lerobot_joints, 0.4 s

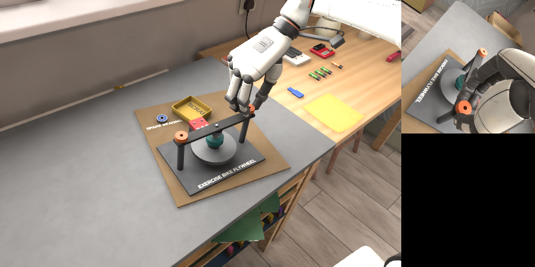R joints 9 13 86 2 108 -140, 569 43 147, 1 0 -100, -5 100 0, 20, tips 22 42 177, 34 83 177, 9 84 177, -15 61 80, -31 59 72. Torso joints 291. Base. Camera 125 488 641, 59 -40 -70, -50 -86 7
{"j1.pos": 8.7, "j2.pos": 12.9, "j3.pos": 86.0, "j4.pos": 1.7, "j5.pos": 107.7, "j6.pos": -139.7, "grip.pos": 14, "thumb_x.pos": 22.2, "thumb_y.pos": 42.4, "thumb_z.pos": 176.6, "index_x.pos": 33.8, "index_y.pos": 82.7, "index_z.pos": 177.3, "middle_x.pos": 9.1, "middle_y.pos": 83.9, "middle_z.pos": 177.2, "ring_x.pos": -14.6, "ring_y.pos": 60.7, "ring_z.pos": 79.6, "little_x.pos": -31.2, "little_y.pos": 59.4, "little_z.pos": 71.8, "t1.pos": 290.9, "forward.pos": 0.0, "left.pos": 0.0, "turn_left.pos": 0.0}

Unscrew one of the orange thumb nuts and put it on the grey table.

{"j1.pos": 8.7, "j2.pos": 13.0, "j3.pos": 85.4, "j4.pos": 1.1, "j5.pos": 108.6, "j6.pos": -139.4, "grip.pos": 4, "thumb_x.pos": 23.6, "thumb_y.pos": 57.7, "thumb_z.pos": 172.5, "index_x.pos": 32.4, "index_y.pos": 76.2, "index_z.pos": 175.1, "middle_x.pos": 8.8, "middle_y.pos": 77.5, "middle_z.pos": 174.5, "ring_x.pos": -14.2, "ring_y.pos": 60.4, "ring_z.pos": 79.4, "little_x.pos": -30.2, "little_y.pos": 58.7, "little_z.pos": 72.5, "t1.pos": 290.9, "forward.pos": -0.1, "left.pos": 0.0, "turn_left.pos": 0.0}
